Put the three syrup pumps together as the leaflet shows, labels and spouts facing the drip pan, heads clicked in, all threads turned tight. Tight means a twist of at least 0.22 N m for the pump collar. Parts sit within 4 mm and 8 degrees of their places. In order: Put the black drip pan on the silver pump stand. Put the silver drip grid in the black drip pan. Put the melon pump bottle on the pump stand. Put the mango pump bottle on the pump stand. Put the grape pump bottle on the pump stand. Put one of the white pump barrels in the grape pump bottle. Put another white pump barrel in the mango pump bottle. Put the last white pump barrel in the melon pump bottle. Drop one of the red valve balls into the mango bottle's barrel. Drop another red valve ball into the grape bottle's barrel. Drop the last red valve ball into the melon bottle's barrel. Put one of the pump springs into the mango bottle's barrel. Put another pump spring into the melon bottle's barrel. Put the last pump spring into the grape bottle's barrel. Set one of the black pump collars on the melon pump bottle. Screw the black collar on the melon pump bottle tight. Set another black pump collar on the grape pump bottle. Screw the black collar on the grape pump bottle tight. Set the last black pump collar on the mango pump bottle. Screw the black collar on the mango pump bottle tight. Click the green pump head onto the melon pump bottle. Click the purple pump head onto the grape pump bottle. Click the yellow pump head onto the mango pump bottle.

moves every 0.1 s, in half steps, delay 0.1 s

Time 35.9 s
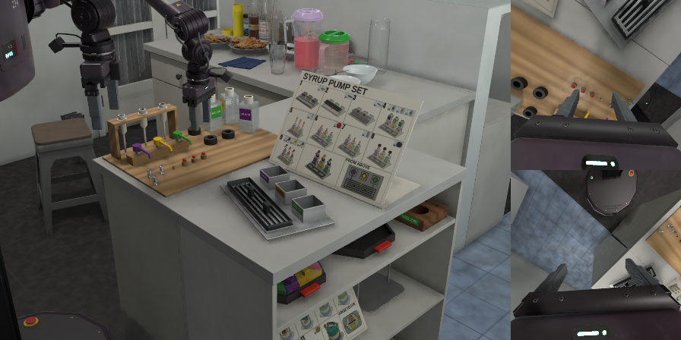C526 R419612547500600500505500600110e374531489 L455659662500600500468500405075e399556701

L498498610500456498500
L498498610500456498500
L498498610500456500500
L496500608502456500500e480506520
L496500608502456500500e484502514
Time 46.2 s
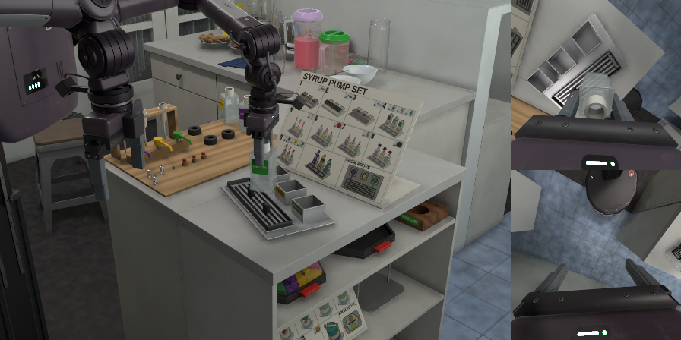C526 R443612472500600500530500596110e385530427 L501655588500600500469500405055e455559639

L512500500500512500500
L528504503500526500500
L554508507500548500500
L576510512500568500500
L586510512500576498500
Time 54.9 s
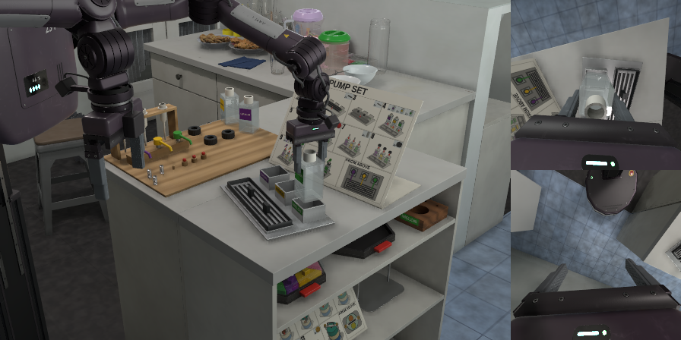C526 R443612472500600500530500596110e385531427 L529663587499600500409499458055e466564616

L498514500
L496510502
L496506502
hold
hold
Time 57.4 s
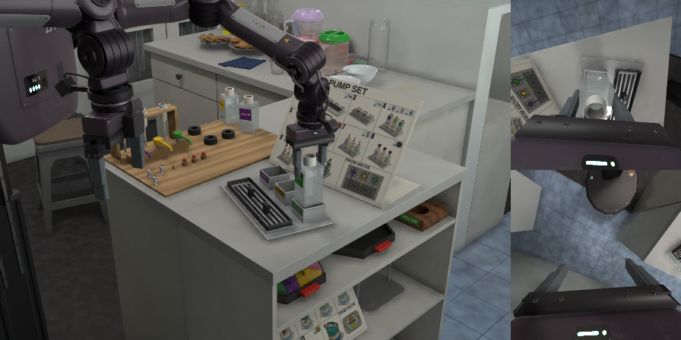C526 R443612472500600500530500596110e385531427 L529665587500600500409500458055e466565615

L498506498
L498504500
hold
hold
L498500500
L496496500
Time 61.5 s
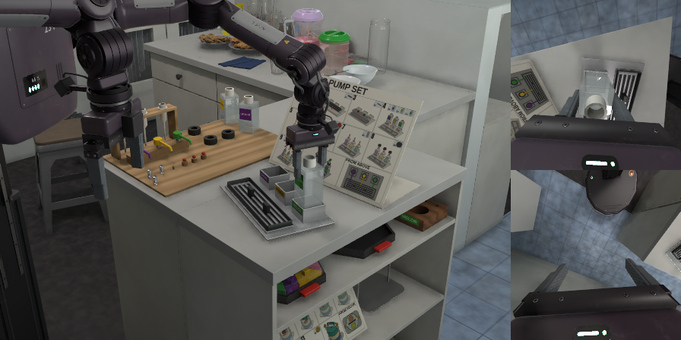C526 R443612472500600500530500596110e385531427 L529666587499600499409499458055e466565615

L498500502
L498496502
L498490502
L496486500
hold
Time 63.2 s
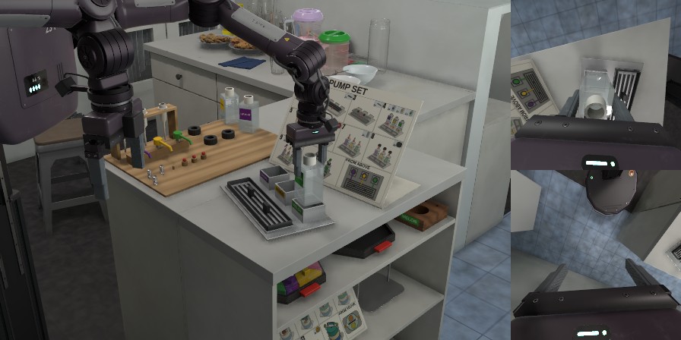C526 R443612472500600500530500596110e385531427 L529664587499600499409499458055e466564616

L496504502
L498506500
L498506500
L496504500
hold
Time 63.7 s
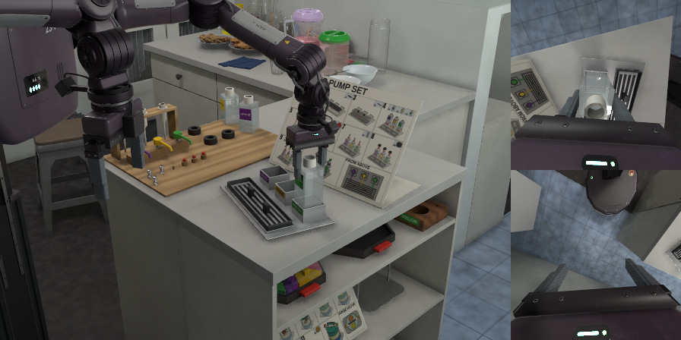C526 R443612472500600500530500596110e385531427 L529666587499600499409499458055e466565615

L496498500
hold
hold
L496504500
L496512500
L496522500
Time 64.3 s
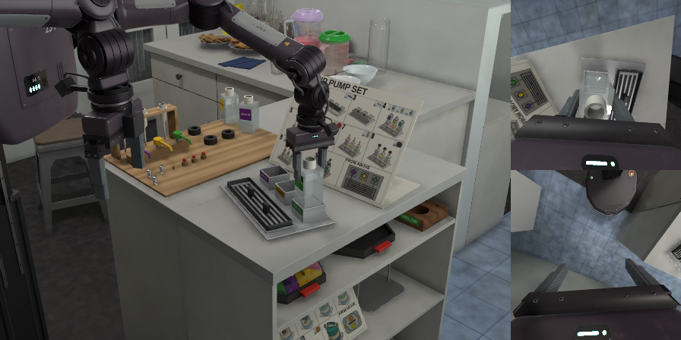C526 R443612472500600500530500596110e385531427 L529668587500600499409499458055e466566615

L496530500
L496530500
L496524500
L496514500
L496504500
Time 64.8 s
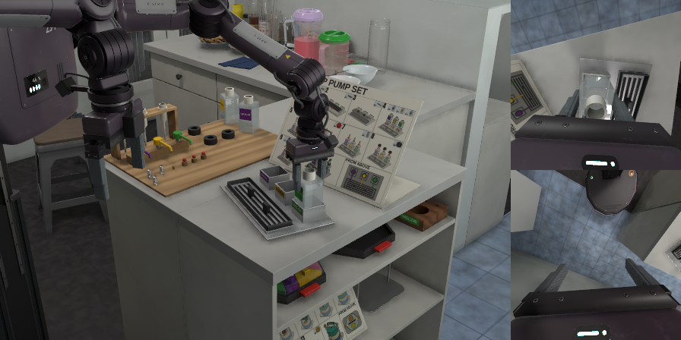C526 R443612472500600500530500596110e385531427 L529675587499600499409499458055e467571613

L496500500
hold
hold
L496498500500500500521
hold
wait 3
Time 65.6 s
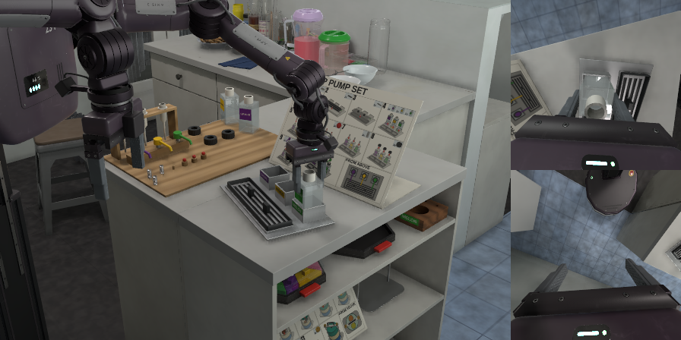C526 R443612472500600500530500596110e385531427 L529675587500600499409499458062e467571613

hold
L498496500
L498490500
L496480500
L496464500
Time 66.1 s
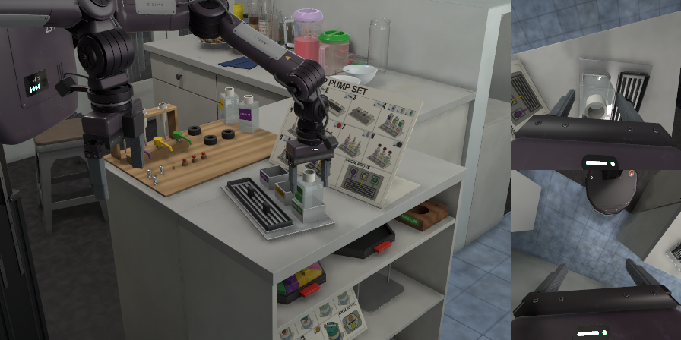C526 R443612472500600500530500596110e385531427 L529674587500600499409499458076e467570614

L496450500
L496436500
L494430498500502500500
L484430490500514502500
L468436479502528502500
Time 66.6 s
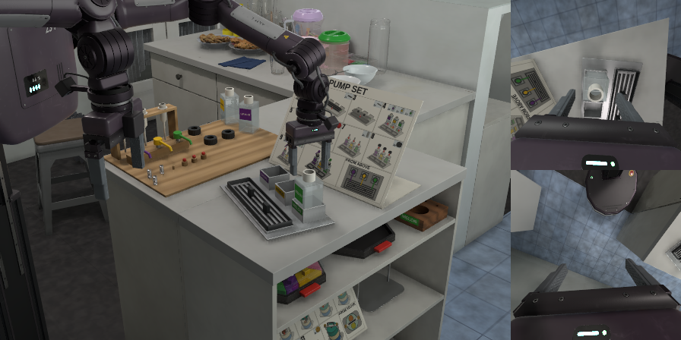C526 R443612472500600500530500596110e385531427 L529659587500600499408499460076e465560618

L451444463502544500500
L435450451500558500500e488456512
L425454442500570500500
L421456438500574500500
L419456436500576500500
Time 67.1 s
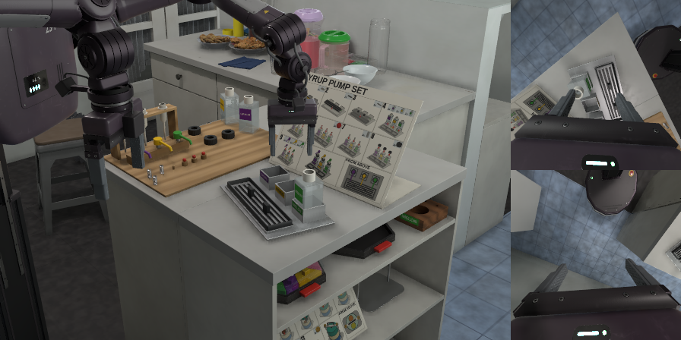C526 R443612472500600500530500596110e385531427 L513645574500600500401500511076e461549623

L421458438500576502500
L427462445500568502500
L439468453500558500500
L455476465500542500500
L472484479500526502500
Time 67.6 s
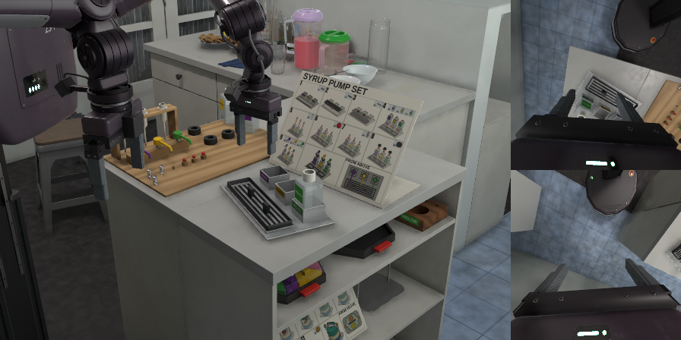C526 R443612472500600500530500596110e385531427 L494635559501600500426500568076e459541621

L486492492500512502500
hold
L498500500
hold
hold
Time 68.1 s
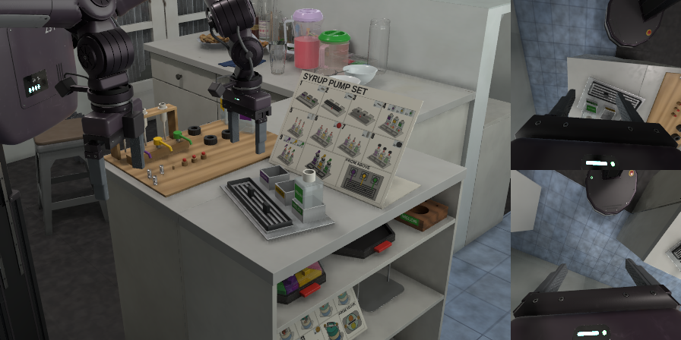C526 R443612472500600500530500596110e385531427 L492634558500600500432499573076e460541620

B496502500
B489505500
B481508500
B473512500
B466515501
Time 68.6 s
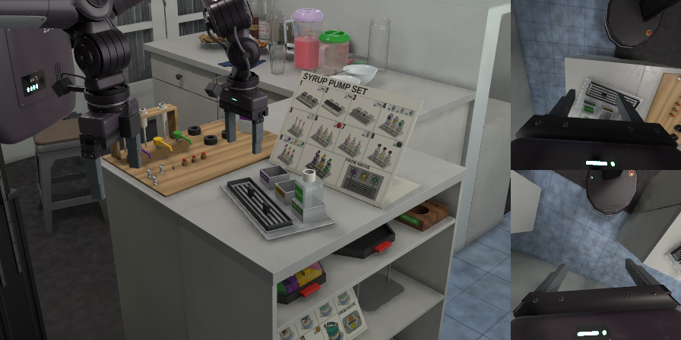C526 R439612475500600500530500596110e378531432 L488634561499600501432499573076e453541626

B460518501
B454520501
B449523500
B444524501
B441526501
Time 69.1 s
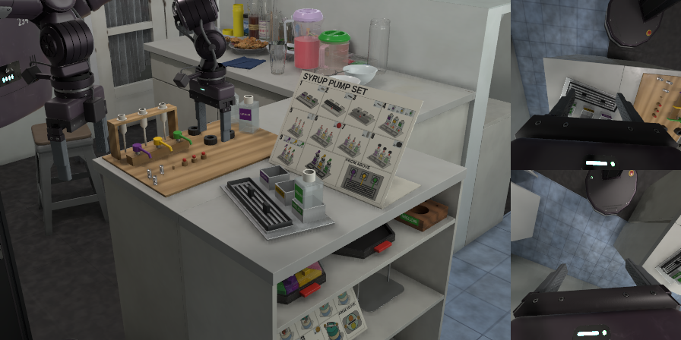C526 R418612494500600500529500596110e357531451 L467634579500600501432499573076e431541645

B439527501
B437528501
B436528501
B437528501
B438527501
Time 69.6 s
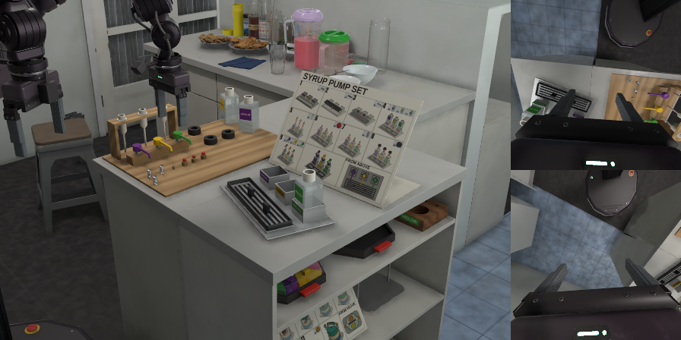C526 R390612519500600500529500596110e329531476 L438634605500600500432500573076e403541669

B440526501
B444525500
B449523500
B453521501
B459518501
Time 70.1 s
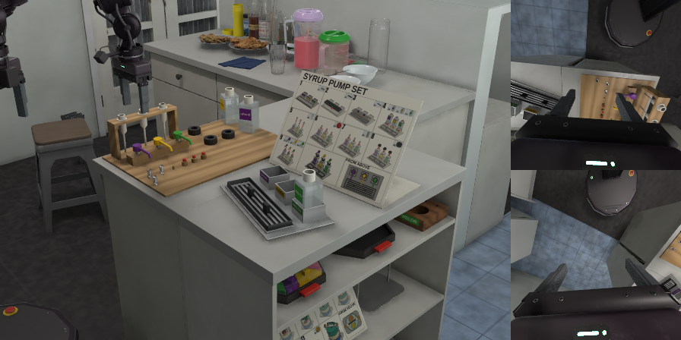C526 R364612541500600500529500596110e305531497 L412633627500600500431500573076e378541691

B465515501
B473512500
B480509500
B488506500
B495503500
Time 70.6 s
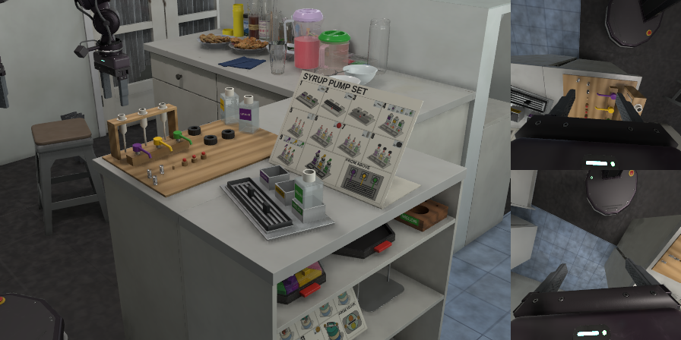C526 R351612553500600500529500596110e294531507 L399634639500600500431500573076e366541700

B498504500
B497510500
B495519500
B492527500
B489534500
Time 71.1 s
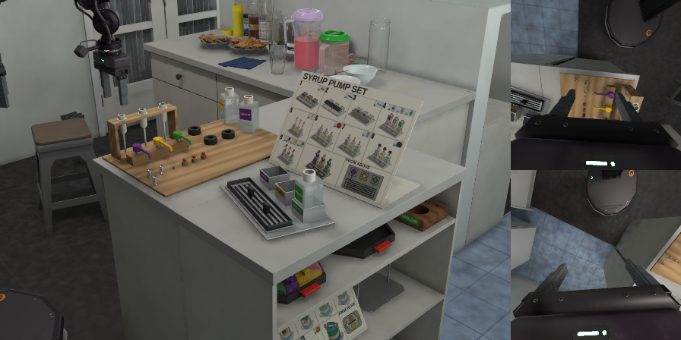C526 R351613557500600501529499596110e293531515 L399634643500600501431499573076e366541709

B487541500
B486547500
B485551500
B484555500
B483558499
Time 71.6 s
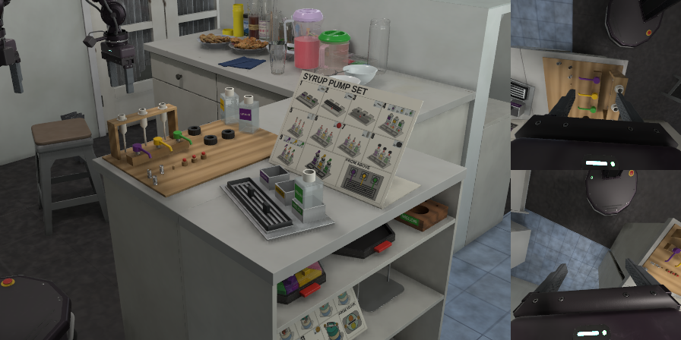C526 R351612584500600500529500596110e293531542 L399634670500600501431499573076e366541736

B481562499
B481563500
B481563500
B481563500
B481562500
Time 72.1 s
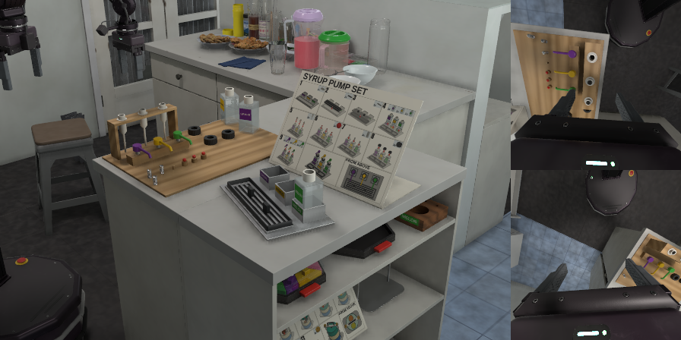C526 R350612620500600500529500596110e293531578 L399634706500600500431500573076e366541772

B482559500
B484555500
B485551500
B486545500
B488540499
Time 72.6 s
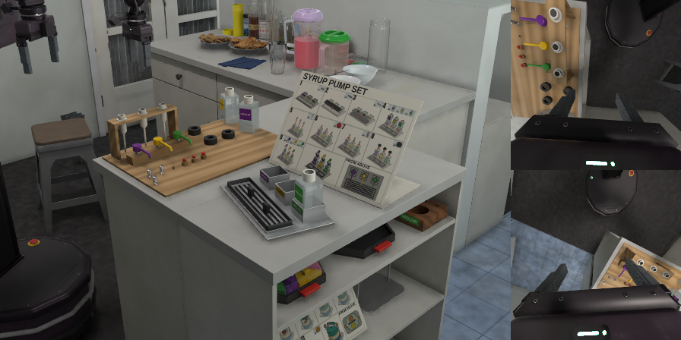C526 R350612653500600500529500596110e293531609 L399634738500600500431500573076e366541802

B490534499
B492526500
B494518501
B497511500
B501505500
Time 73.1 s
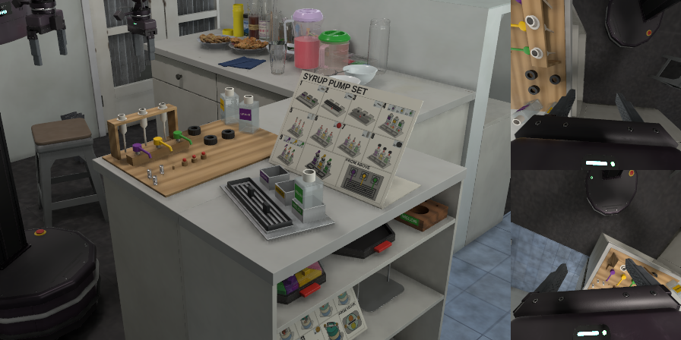C526 R350612668500600500529500596110e292531623 L399634754500600500431500573076e366541816

B508508500
B517519500
B527530500
B534537500
B537541501
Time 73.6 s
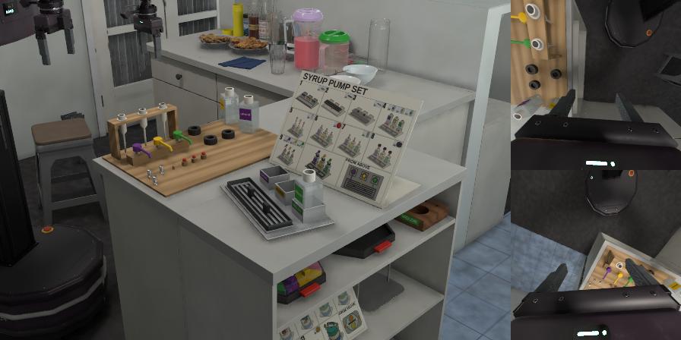C526 R360612673500600501529499596110e307531631 L409633759500600501432499573076e380541824

B535540501
B530534500
B523525500
B512513500
hold
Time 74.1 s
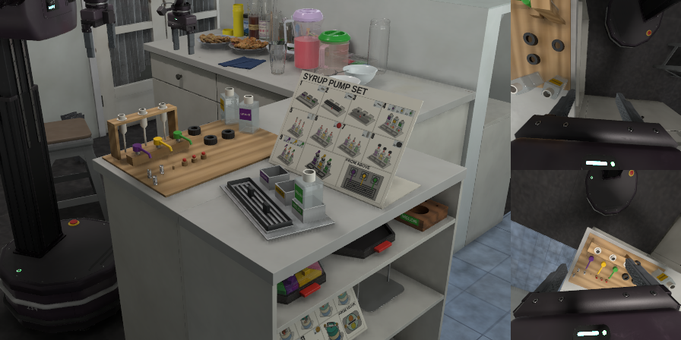C526 R383612688500600500529500596110e324531642 L431634774499600500431500573076e398541836

hold
hold
hold
hold
hold
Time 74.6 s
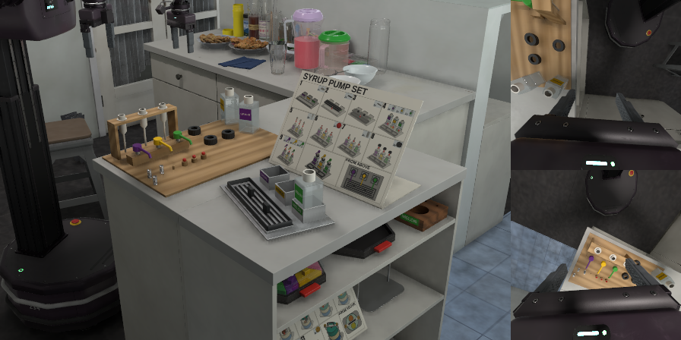C526 R381612687500600500529500596110e324531642 L430633773500600501431500573076e397541835

hold
hold
hold
hold
B502502500
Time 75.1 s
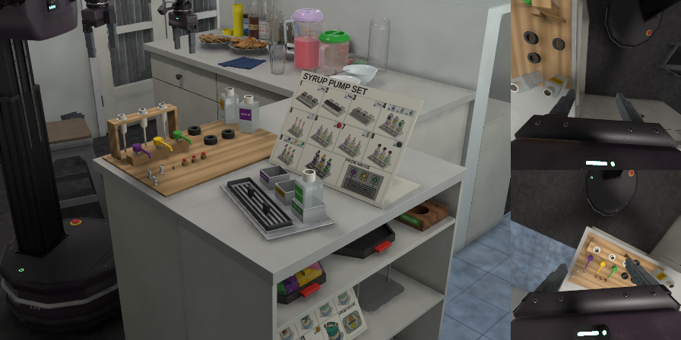C526 R382612687500600500529500596110e324531642 L430633773500600500431500573076e397541836

B508508500
B517517499
B525525499
B533532499
B538538498
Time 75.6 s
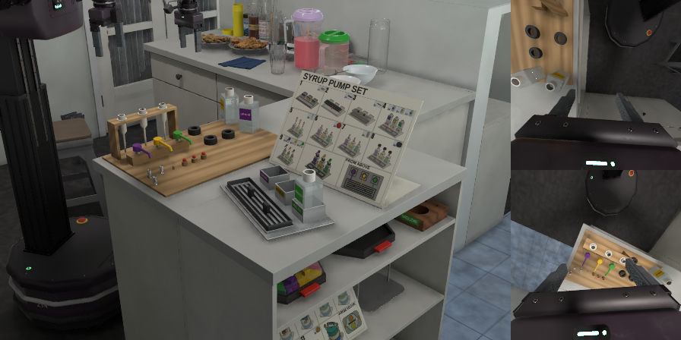C526 R392612692500600500529500596110e338531649 L440633778500600501431499573076e411541842

B542542498
B544544498
B544544498
B542542498
B539539498
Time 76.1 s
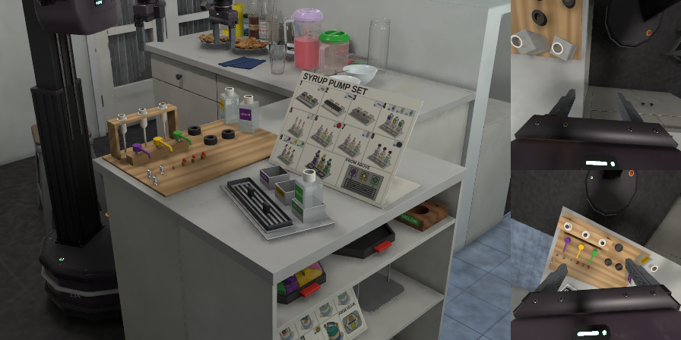C526 R421612708500600500530500596110e365531664 L470634793500600500432499573076e441541857

B534534498
B527527499
B519519500
B511510500
hold
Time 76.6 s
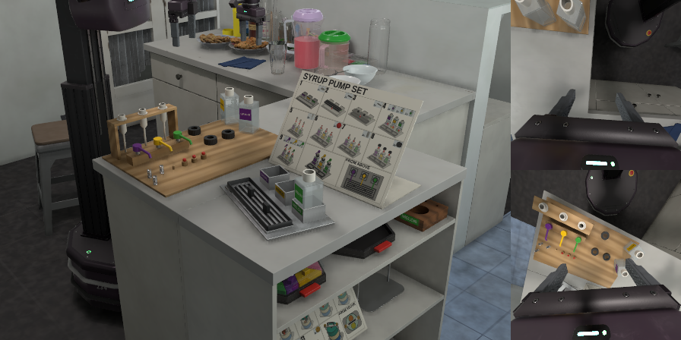C526 R440612718499600500530500595110e381531673 L490634803499600500432499574076e457541866

hold
hold
hold
hold
hold
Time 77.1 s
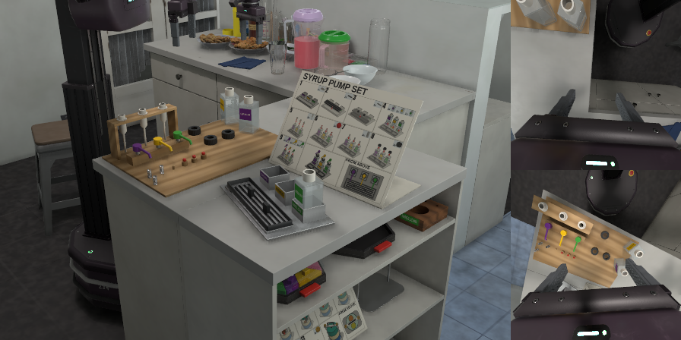C526 R439612717500600500530500595110e382531673 L489633802500600501432500574076e457541865

hold
hold
hold
R498510496500494500500e504494504 L492504490500502500504
R500526492500488500500e504492506 L488512480500506500500
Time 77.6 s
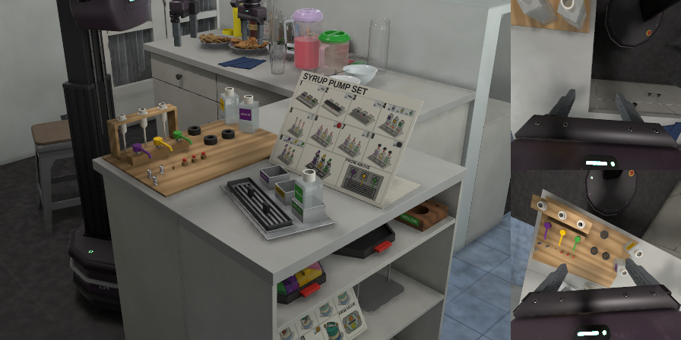C526 R440612717500600500529500596110e382530673 L489634802500600500432500574076e458541865

R504548484500478500500e508504500 L483522462500510500500
R504568478500468500500e514524492 L475530443500514500500
R507586470500460500500e520542484 L469538427500516500500
R507596466500454498500e522544486 L466542419500518500500
R507602466500452498500e524550486 L462544415500520498500
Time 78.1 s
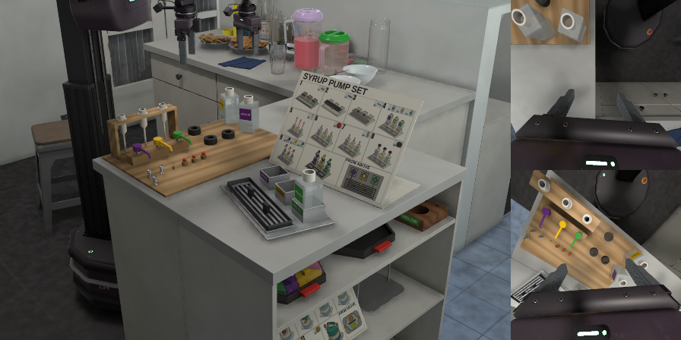C526 R442630712499600500501500600110e385537671 L484642788499600501442499581080e462544851

R507600468500452498500e522568482 L462544417498522498500
R505590472500456498500e514572480 L462544417498522500500
R504574476500464498500e512558488 L464544419498520500500
R504552484500474498500e510540494 L467540427498518500500
R502532492500484500500e508532496 L471534441498516500500
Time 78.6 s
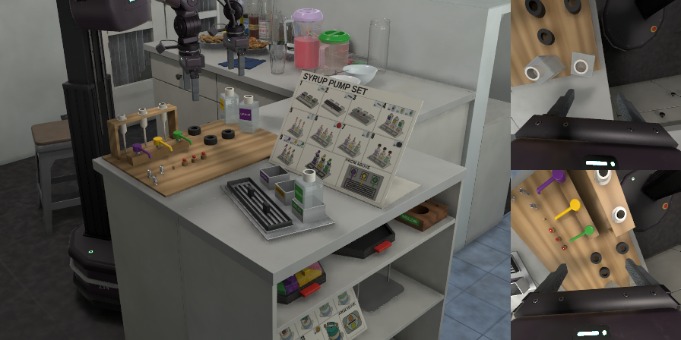C526 R444655703500600501462499593110e388553667 L474655765500600500459500591080e464551829

R500512498498492500500e506522498 L479522462498510498500
L488512478500506498500
L494504490
hold
L498500502498500500500
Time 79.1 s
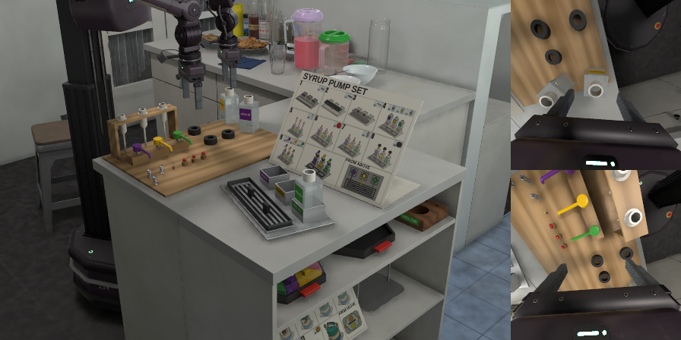C526 R444658702500600500457500590110e389555666 L470659756500600501466500594080e463554821

hold
hold
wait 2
R498498504
R498498506 L500498506
hold
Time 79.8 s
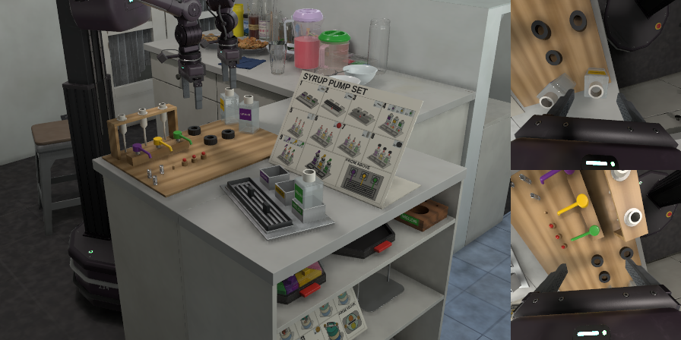C526 R444657702500600500457500590110e389555666 L470659756500600500466500594080e463554822

hold
hold
R496498502 L498510502
L496524504
L496542504500498500500
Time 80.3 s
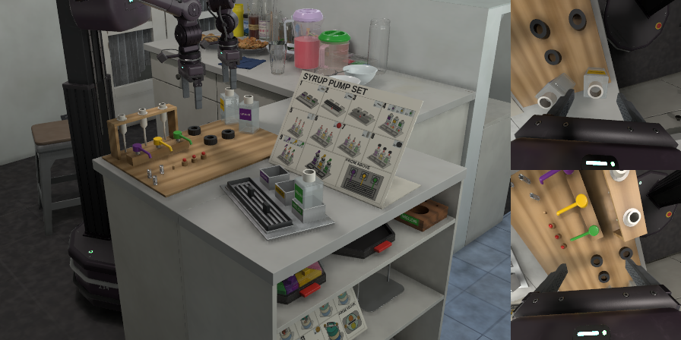C526 R444657703500600500457500590110e388555666 L470662757500600500466500594080e463556822

L498554502
L498556502
L498546502
L498528504
L498512504
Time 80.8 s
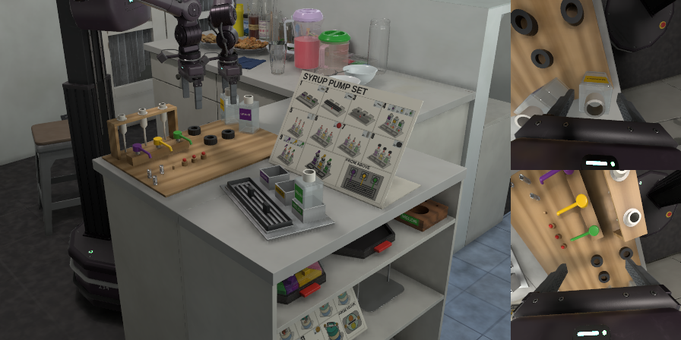C526 R444658702500600500457500590110e388555666 L470675757500600500465500594080e463564819

L498504502
L498502502
hold
R500498502
hold
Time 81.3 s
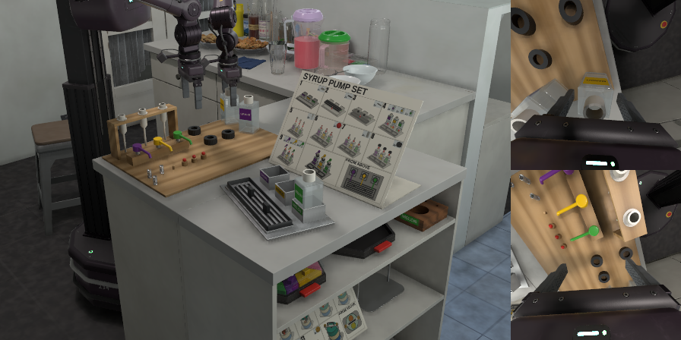C526 R444657702500600500457500590110e389555666 L470676757500600500465500594080e463564818

hold
R498498504500500500470 L500498504500500500460
L500498504500500500460
R498498502 L498498502500500500460
L498500502
L498500502500500500460
L498500504500500500460
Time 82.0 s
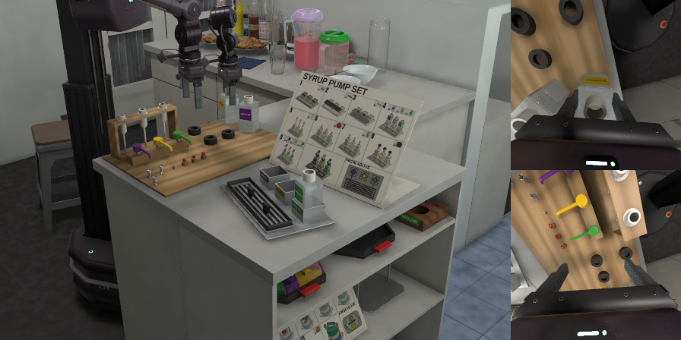C526 R444657703500600500457500590092e388555666 L470676757500600500465500594056e463564818

L498500504500500500490
L498500504500500500490
L498498502500500500490
L498490502
L500478502
L500462504500496500500
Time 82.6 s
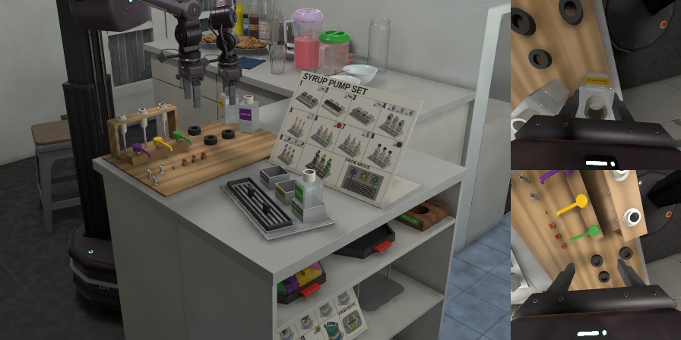C526 R444657702500600500457500590080e388555666 L470674757500600500465500594055e463563819

L500450508500488500500
L504444516500472500500
R500498504 L508446524500452500500
R510500512500494500500 L511454534500430500500
R524500522500488500500 L515464542500414500500
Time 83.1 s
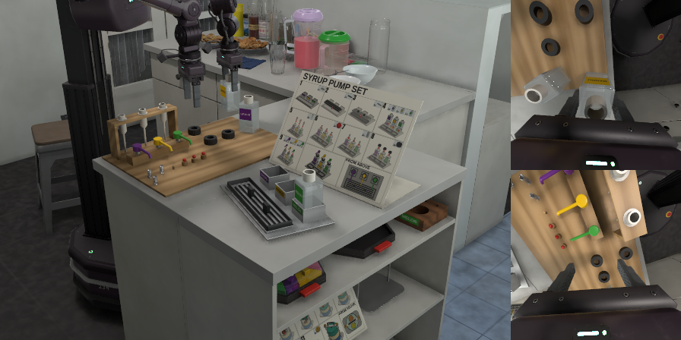C526 R444657703500600500457500590080e390555667 L471661760500600500440500580055e465557828

R543500537500476500500 L517470546500406500500
R563502553500466500500 L517472546500400500500
R581502566500458500500e589494564 L517472546500400500500e501488542
R591502574500452498500e592496580 L515472546500400500500e499482540
R594502576500450498500e588502590 L515470546500400498500e497478538
